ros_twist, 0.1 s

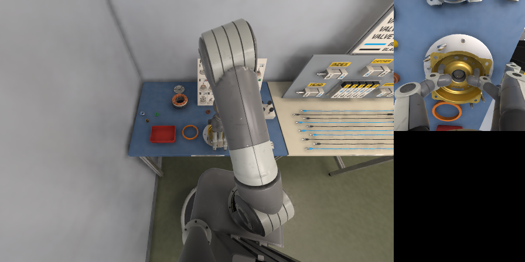R 451 140 38, 0 0 -100, -96 -29 0, 30, tips 0 -28 158, 30 107 171, 0 25 160, -30 102 172. Base. Camera 3 170 872, 46 10 -88, 21 -98 0

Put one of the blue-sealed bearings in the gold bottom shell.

twist: {linear: {x: 0.001, y: 0.001, z: 0.066}, angular: {x: 0.00, y: 0.00, z: 0.00}}
gripper: {position: 0.029}
thumb: {thumb_x: 0.000, thumb_y: 0.017, thumb_z: -0.002}
index: {index_x: 0.000, index_y: 0.029, index_z: -0.027}
middle: {middle_x: 0.000, middle_y: 0.000, middle_z: 0.000}
ring: {ring_x: 0.000, ring_y: 0.044, ring_z: -0.023}
cmd_vel: {linear: {x: 0.000, y: 0.000}, angular: {z: 0.00}}
